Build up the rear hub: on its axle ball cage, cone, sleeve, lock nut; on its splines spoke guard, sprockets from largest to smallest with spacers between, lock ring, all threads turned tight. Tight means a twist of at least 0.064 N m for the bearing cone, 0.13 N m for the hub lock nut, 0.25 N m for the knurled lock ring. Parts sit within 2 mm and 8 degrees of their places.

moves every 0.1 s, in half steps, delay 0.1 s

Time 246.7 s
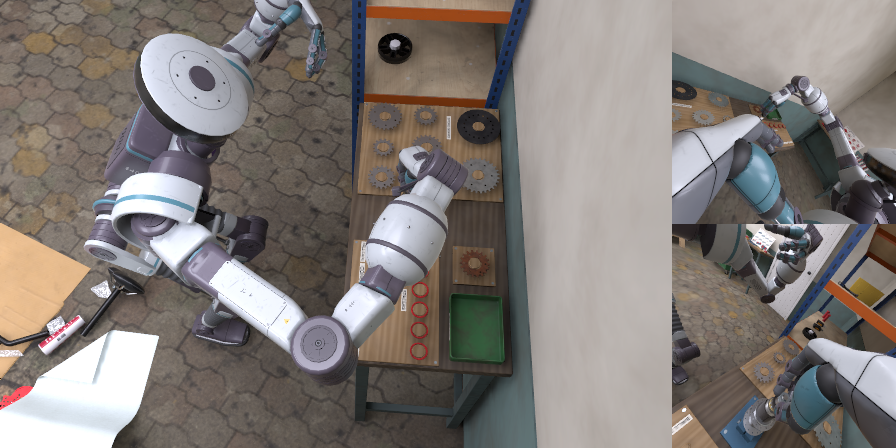C562 R537840460500600500479500598005t521541652i534569654m508564652e487800341 L461797530448531421415480548119t521514652i530370654m506370654e427878623

R502498502500572500500t503525491i497485494m500491496
R500498502500582500500m500492497e456444467
R500496502502578498500
R500496502502574498500t503528489i496485494m499492496e464436484
R500496504502572498500
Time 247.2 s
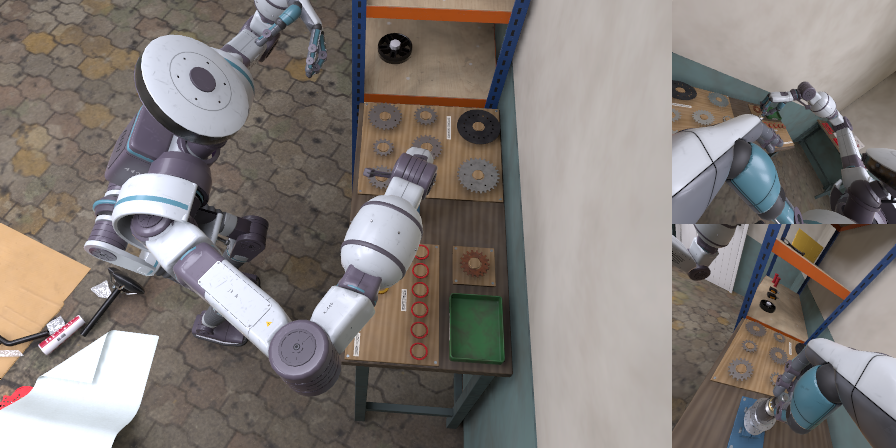C562 R538841459499600499541501591003t521541652i535567654m509563652e478789335 L461797530448531421415480548119t521514652i530370654m506370654e428878623

R500496504502572498500
R500496504500574498500e507492509
R500496504500578498500e532538518
R502496504500584498500e544530535
R501496506500590498500
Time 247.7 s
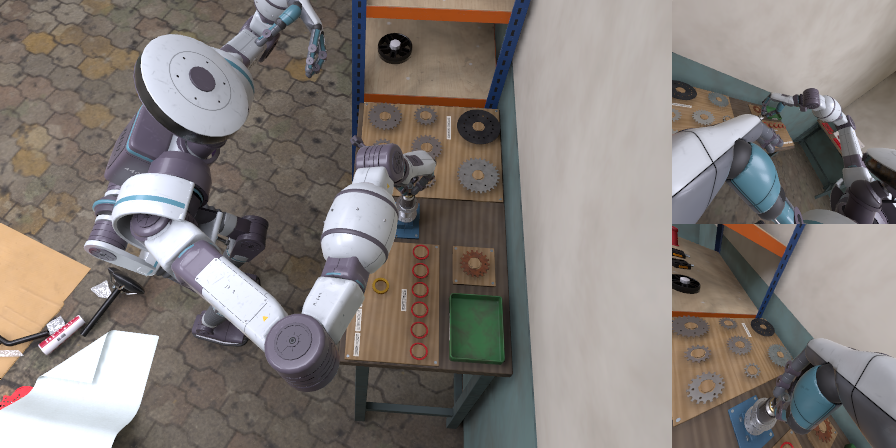C562 R537841459499600500590501544002t521542652i534566654m509563652e477784336 L461797530448532421415480548119t521514652i530370654m506370654e427878623

R501496506498594500500
R503496506498598500500e554452589
R504496504496598500500
R504496504496596500500i496488494m499491495e546444602
R504496504496594500500e538444601
